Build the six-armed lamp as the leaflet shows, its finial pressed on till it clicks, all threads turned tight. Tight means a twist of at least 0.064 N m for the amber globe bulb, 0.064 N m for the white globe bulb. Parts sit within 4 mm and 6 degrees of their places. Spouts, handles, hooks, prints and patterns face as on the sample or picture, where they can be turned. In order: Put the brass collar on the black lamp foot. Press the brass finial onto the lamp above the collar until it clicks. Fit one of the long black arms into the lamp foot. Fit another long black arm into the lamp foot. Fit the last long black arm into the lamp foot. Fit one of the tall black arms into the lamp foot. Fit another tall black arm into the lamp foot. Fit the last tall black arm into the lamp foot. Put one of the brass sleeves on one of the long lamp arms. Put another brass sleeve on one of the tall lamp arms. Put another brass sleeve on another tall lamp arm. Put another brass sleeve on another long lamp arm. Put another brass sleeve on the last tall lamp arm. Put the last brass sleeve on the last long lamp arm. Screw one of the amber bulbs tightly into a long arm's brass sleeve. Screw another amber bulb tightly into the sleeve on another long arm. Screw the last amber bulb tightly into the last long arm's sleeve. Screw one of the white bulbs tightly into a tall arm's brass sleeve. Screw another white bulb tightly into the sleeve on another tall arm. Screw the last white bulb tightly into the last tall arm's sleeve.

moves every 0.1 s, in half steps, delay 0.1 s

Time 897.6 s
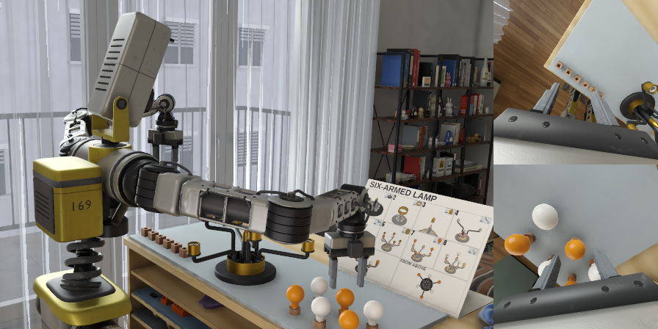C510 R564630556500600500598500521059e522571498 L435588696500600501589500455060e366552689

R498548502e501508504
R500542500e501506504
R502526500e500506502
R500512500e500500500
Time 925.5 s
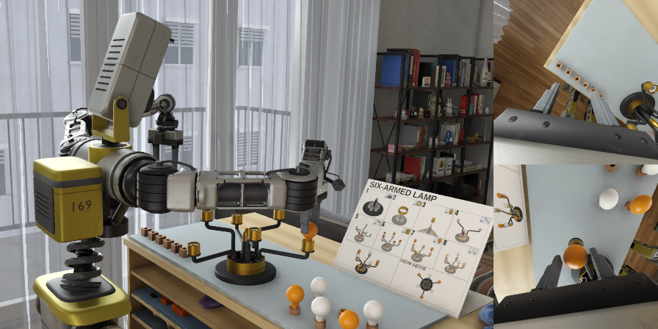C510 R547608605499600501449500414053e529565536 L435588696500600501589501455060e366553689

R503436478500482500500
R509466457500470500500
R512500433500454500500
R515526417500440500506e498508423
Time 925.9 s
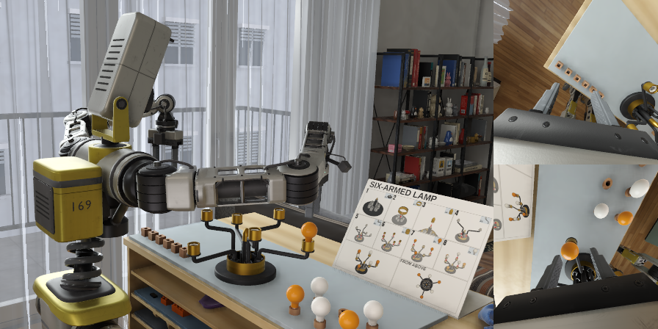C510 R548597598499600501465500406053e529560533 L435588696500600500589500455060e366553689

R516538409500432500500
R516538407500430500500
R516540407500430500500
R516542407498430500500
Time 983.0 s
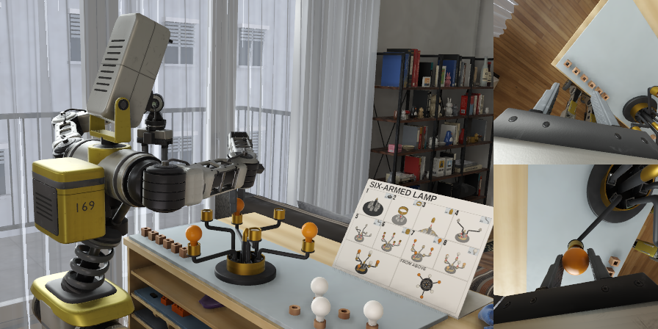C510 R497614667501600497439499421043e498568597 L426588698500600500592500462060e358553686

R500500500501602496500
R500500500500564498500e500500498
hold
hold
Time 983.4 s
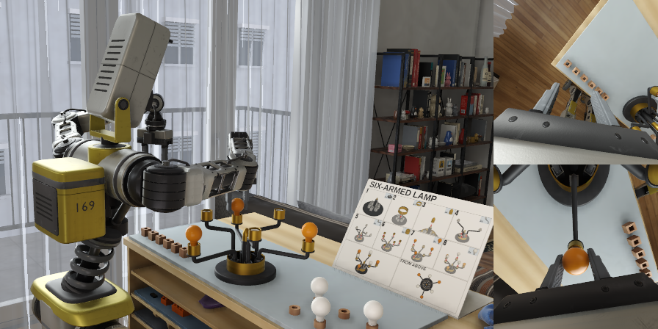C510 R497614667501600497405500469043e498568597 L426588698500600501592500462060e358553686

hold
R500500500500500500510
hold
hold
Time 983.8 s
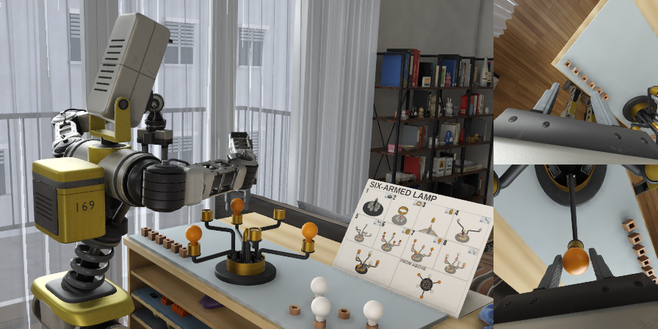C510 R497614667501600497405500469053e498568597 L426588698500600501592501462060e358553686

hold
R500500500500476500500
R500500500500436502500
R500500500500408502500
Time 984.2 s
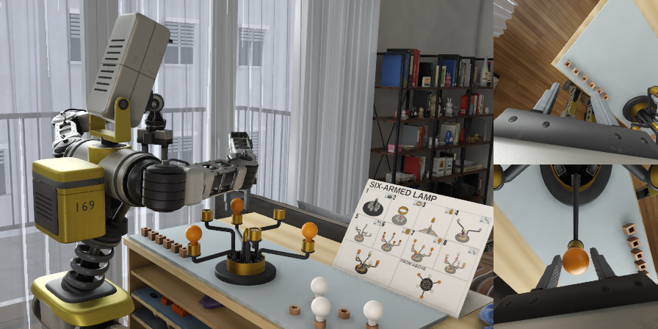C510 R497614667501600497415499448053e498568597 L426588698500600501592501462060e358553686

R500500500500400502500e505492497
R500500500500400502500
R502500500499400504500
R500500500497398504500
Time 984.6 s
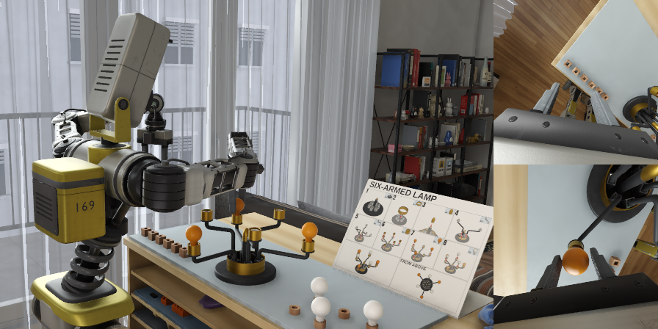C510 R497614667501600498474498403053e498567596 L426588698500600500592500462060e358553686

R500500500498398502500
R500500502500400502500
R500500500500400502500e502492498 Le500500500
R500500500499398504500
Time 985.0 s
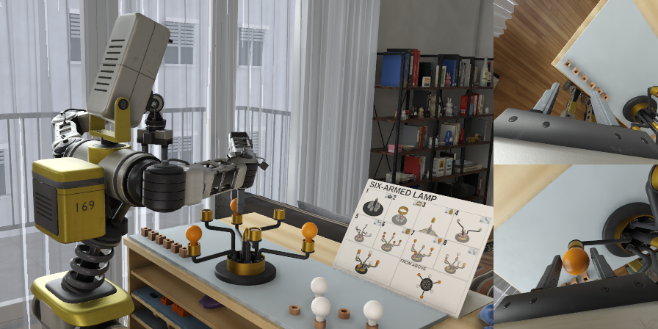C510 R497614667501600498549497413053e498567596 L426588698500600501592500462060e358553686

R500500500497398504500
R498500500498400502500
R500500500500400502500
R502500500499398504500
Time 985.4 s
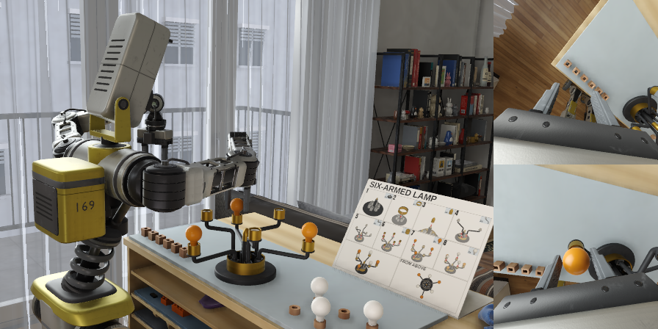C510 R497614667501600497593498462053e498566597 L426588698500600501592500462060e358553686

R500500500499398504500e502494500
R498500500500400502500
R500500500500400502500
R500500500498398502500
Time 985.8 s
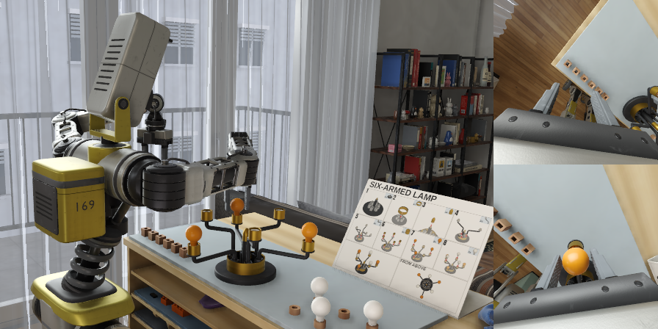C510 R497614667501600498589500546053e499566596 L426588698500600501592501462060e358553686

R500500500498398502500
R500500500500400502500
R500500500499400504500e504494499
R500500500499398504500
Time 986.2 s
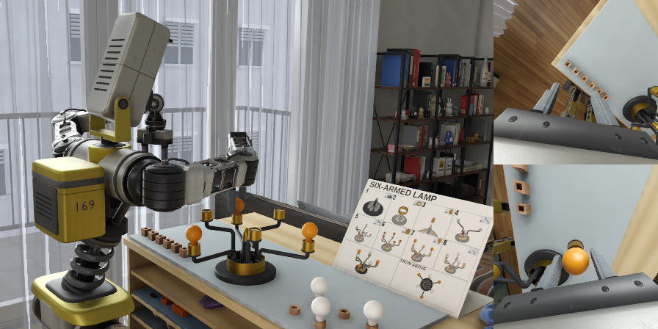C510 R497614667501600497531502595053e499566596 L426588698500600501592501462060e358553686

R500500500500398502500
R500500500500400502500
R500500500498400502500
R500500500498422502500
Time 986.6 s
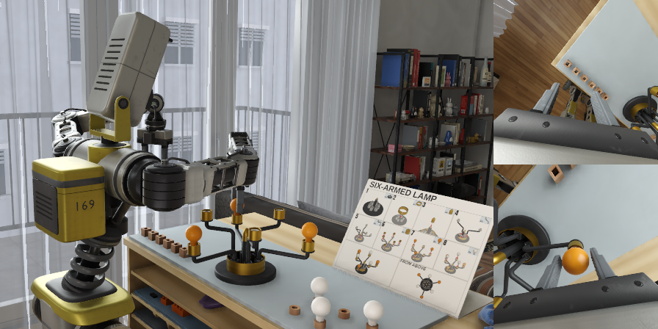C510 R497614667501600498465502594053e499565596 L426588698500600501592501462060e358553686

R500500500500462502500
R500500500
hold
R500500500500500500489
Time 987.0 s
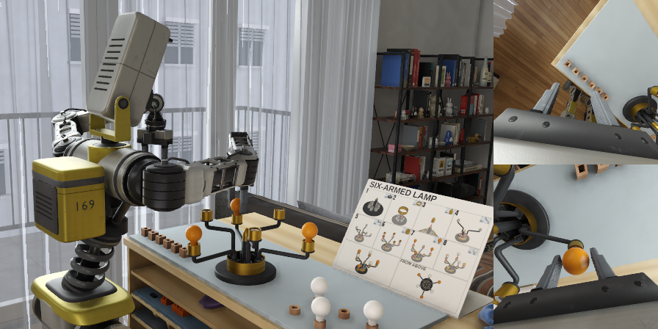C510 R497614667501600497442502581053e498566596 L426588698500600501592501462060e358553686

hold
hold
R500500500500500500497
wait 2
R500500500500508498500
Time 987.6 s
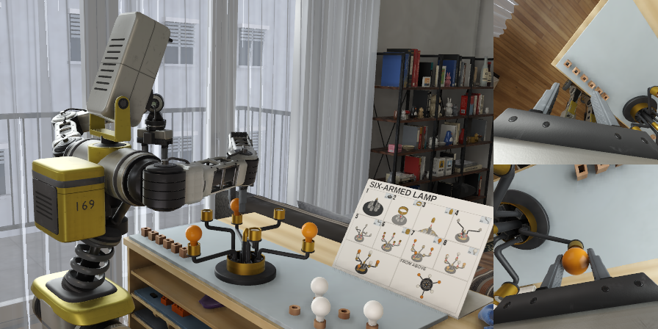C510 R497614667501600497442502581043e498566596 L426588698500600501592501462060e358553686

R500500500500542498500e502494498
R500500500500578498500
R500500500500594498500
R498500500500596498500
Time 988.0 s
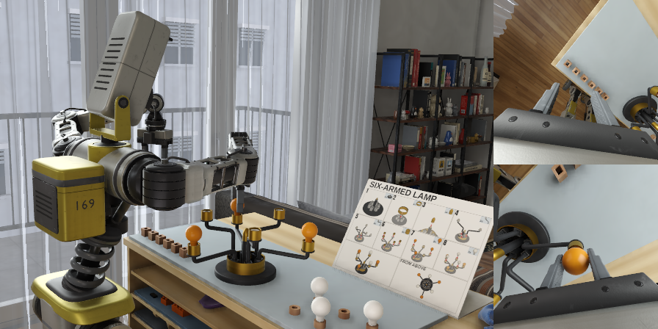C510 R497614667501600497478503598043e499565596 L426588697500600501592501462060e358553686

R500500500501596496500
R500500500501596496500e502498500
R500500500502596498500
R500500500502596498500
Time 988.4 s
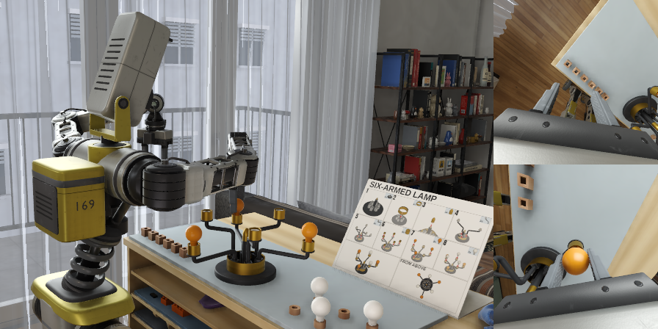C510 R497614667501600498557501582043e499566596 L426588698500600500592500462060e358553686

R500500500500596498500
R500500502500598498500
R500500502500598498500e498496502
R500500500500590498500
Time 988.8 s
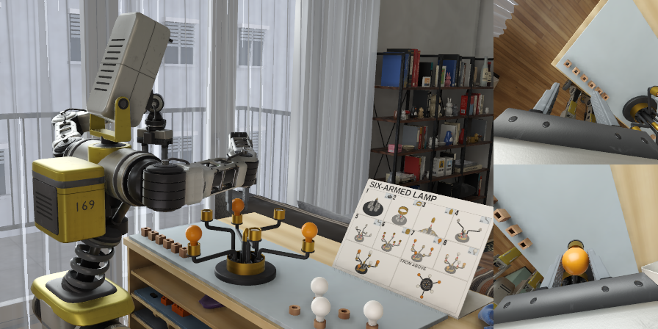C510 R497614667501600498595500532044e498567596 L426588698500600501592500462060e358553686

R500502498500556498500
R498502500500522500500
hold
R500500500
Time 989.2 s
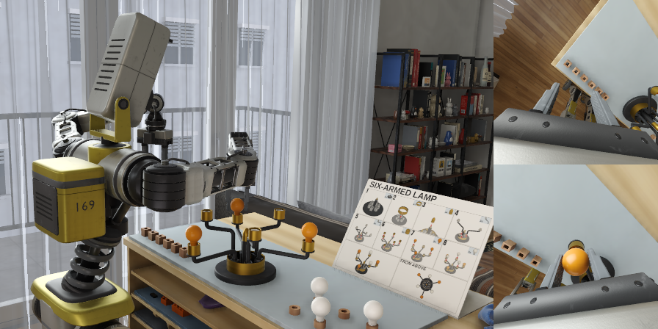C510 R497614667501600497600499499044e498566597 L426588697500600501592501462060e358553686

R500500500500502500510
hold
hold
hold
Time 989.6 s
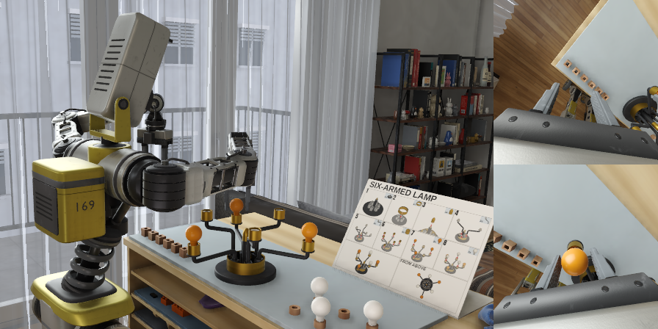C510 R497614667501600497600499498054e498566597 L426588698500600501592501462060e358553686

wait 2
R500484500
R500464498
R503442496
R505432491500498500500
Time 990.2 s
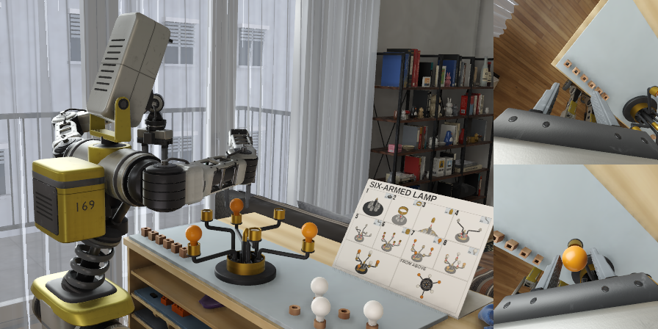C510 R497610667501600497600499498054e498564597 L426588698500600501592501462060e358553686

R516448472500492500500
R530476448500488500500
R544494426500484500500e582504430
R552502415500480500500e581506419
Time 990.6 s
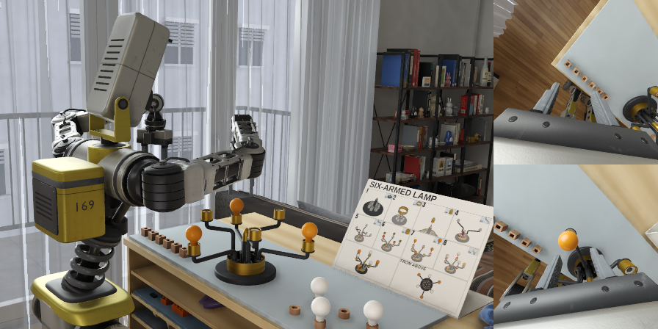C510 R502599658501600498600499505054e510560587 L426588698500600500592500462060e358553686

R552504411500480500500e575498408
R553504409500480502506e565496407
R553502409500480502500
R553506409500480502500
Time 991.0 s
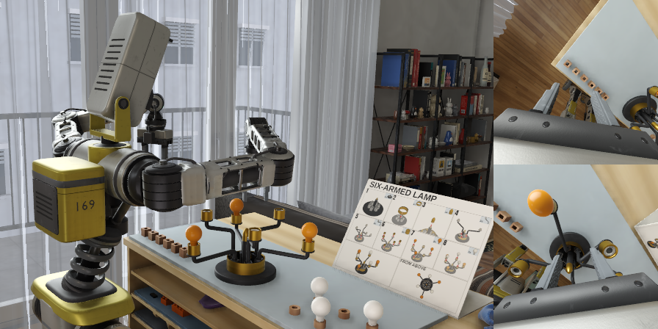C510 R512600641502600499598499518059e522560572 L426588698500600501592500462060e358553686

R552504411500478502500
R552504411500478500500
R553504409498480500500
R553504409498480500500e514500407
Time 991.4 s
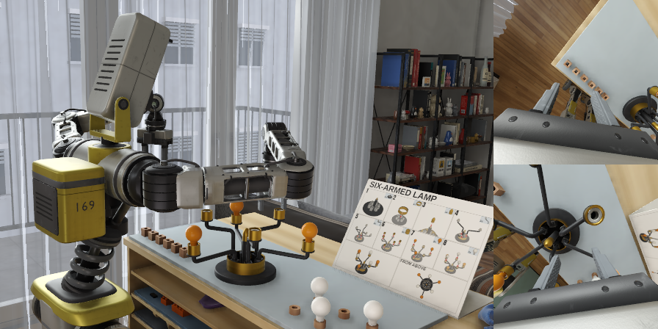C510 R523601621501600500594499534060e530563551 L426588698500600500592500462060e358553686

R552504411500480502500 Le502498500
R552502411500480502500
R552502411500480500500
R552506411500480500500
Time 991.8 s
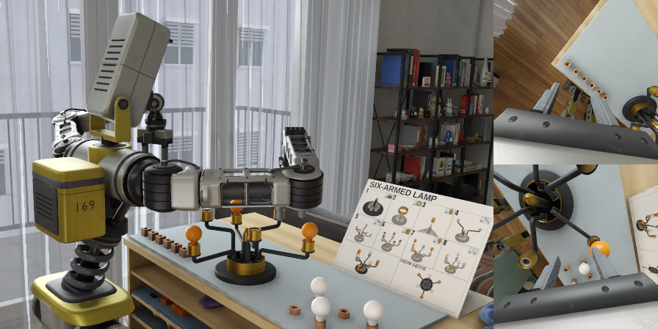C510 R535601601501600500588500548060e532563531 L426587698500600501592500462060e358553686

R552510413500480500500
R550520415500480500500
R542542426500482502500
R534568440500486502500
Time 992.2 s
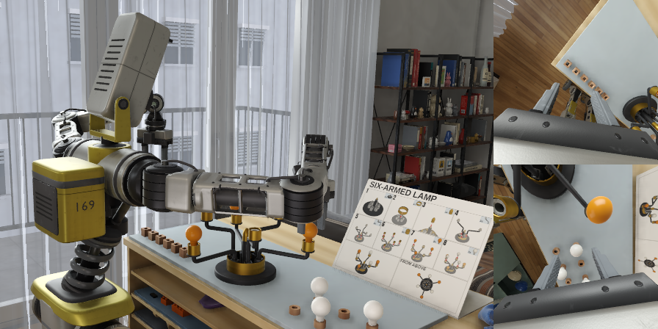C510 R546604581501600500579499561060e529565513 L426588698500600500592500462060e358553686

R522586463498492500500
R511590483
R503572496
R500546500
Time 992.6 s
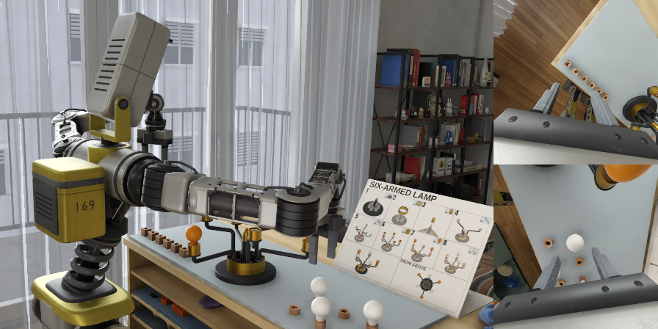C510 R551624572500600500575501566060e526571505 L426588698500600500592500462060e358553686

R500520500
R500506500
hold
hold
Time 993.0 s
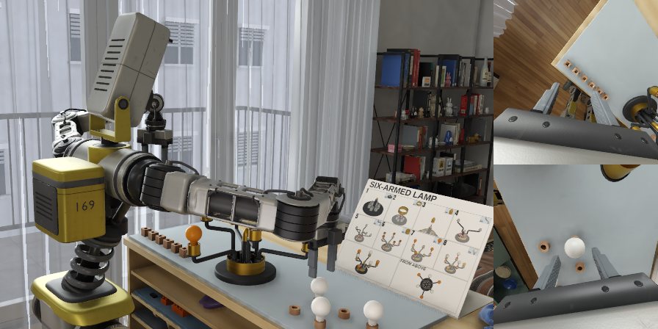C510 R551628572500600500575500566060e526572505 L426588698500600501592500462060e358553686

R498512502
R495528503502498500500
R494542501
R496550499
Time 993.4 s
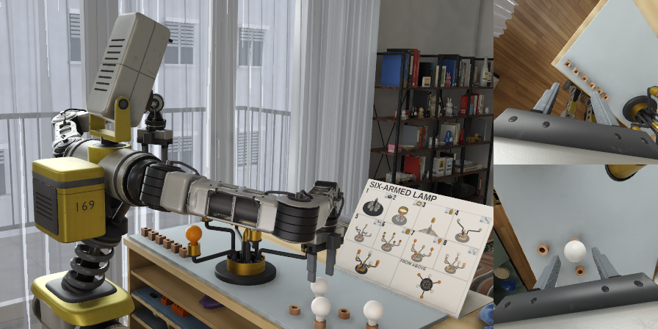C510 R551632573500600501574500567060e526573505 L426588698500600501592501462060e358553686

R500542500
R500526500
R500512500
hold
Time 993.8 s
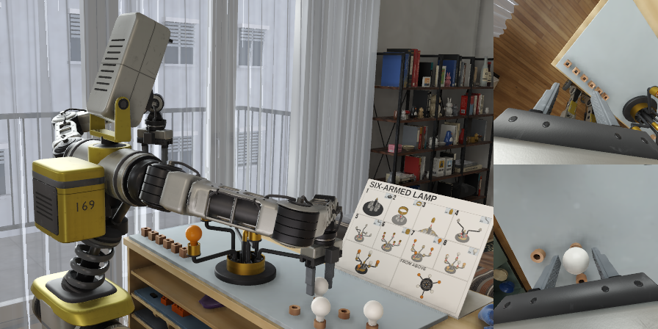C510 R551640573500600501574500567060e526575505 L426588698500600501592501462060e358553686

hold
R500500500500500500482
hold
hold
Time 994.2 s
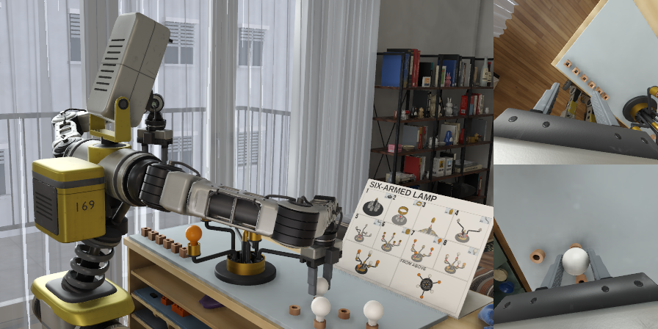C510 R551640573500600501574500567044e526575505 L426588698500600501592501462060e358553686

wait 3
R500484500500500500496
R500466500
R500444500500500500505
R500426500e502474498
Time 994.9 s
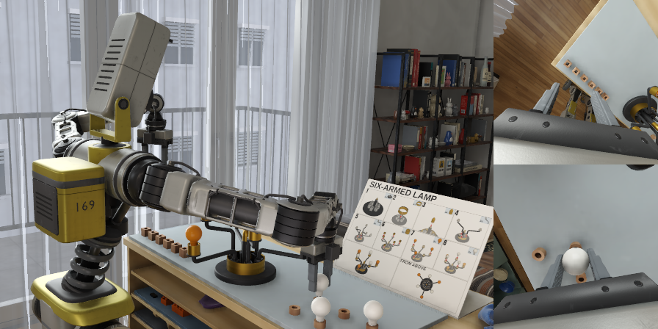C510 R551636573500600501574500567043e526575505 L426588698500600501592501462060e358553686

R500408500
R500396502
R496394510500496500500
R493398521500488500500
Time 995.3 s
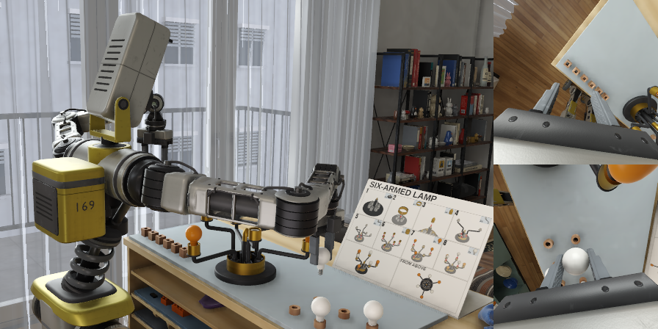C510 R551614573500600501574499567043e527568506 L426588697500600501592501462060e358553686

R487412545500470500500
R479428568500454500500
R472454589500444500500e519472584
R468476600500438500500e515468589
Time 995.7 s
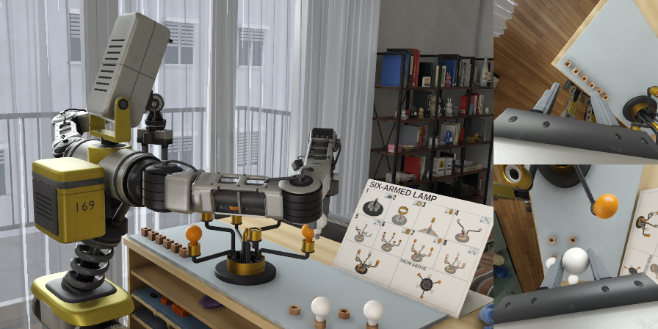C510 R548597582500600501558499581043e530564515 L426588697500600501592501462060e358553686

R468486602500434500500e508472590
R468488602502432500500e502480591
R466488602502434502500e494472592
R466486604500434500500e485470597
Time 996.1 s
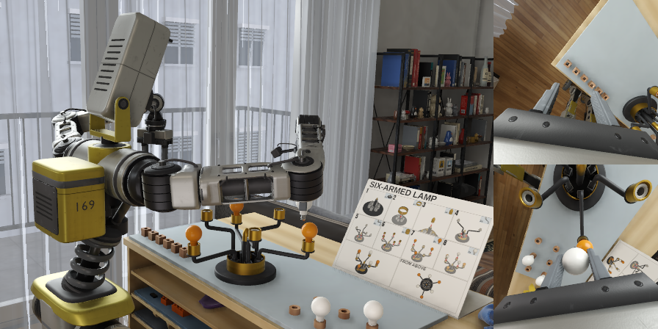C510 R541593604499600500512500599043e532558536 L426588698500600501592501462060e358553686

R468486604500432500500e477478598
R468488602502432500500
R469492598502436500500
R472502589502442500500
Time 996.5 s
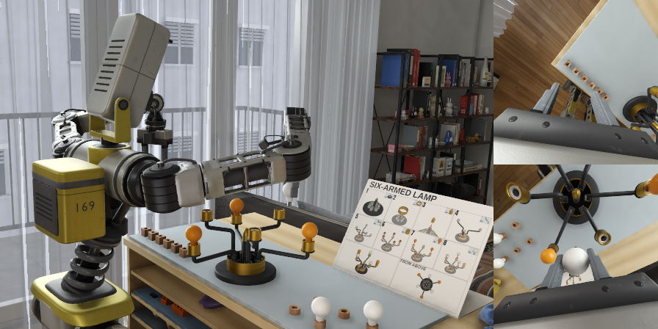C510 R532589630498600499456500590043e525552564 L426588698500600501592501462060e358553686

R480514564500458500500
R491522535500478500500
R498516512502492500500
hold
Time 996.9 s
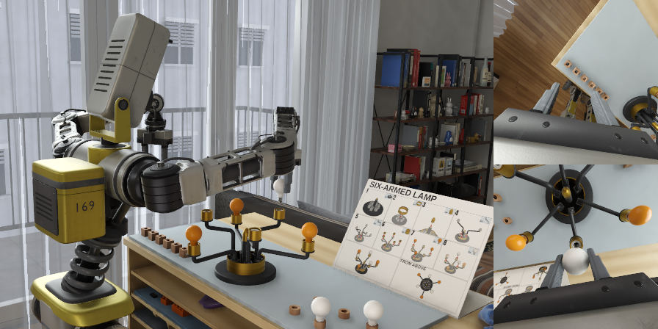C510 R528592642498600499434500575043e520554573 L426588698500600501592501462060e358553686

hold
hold
R500512498500500500508
R502524498
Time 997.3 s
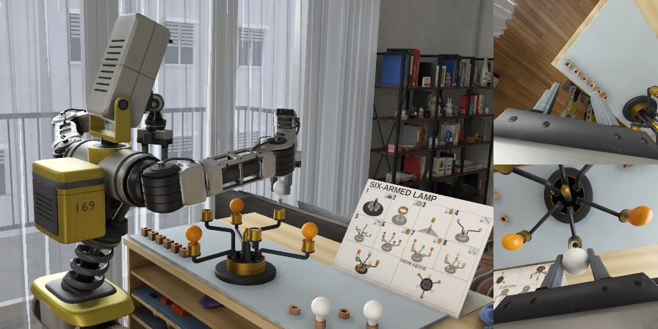C510 R529593642498600499434499575043e520554572 L426588698500600501592500462060e358553686

R502526498
R500522498
R498520500
R500518500
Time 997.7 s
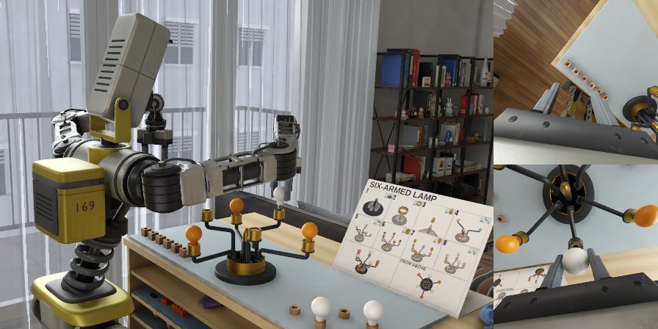C510 R529598641498600499434499575043e521557571 L426588698500600500592500462060e358553686

hold
R500502500498500500500
hold
hold
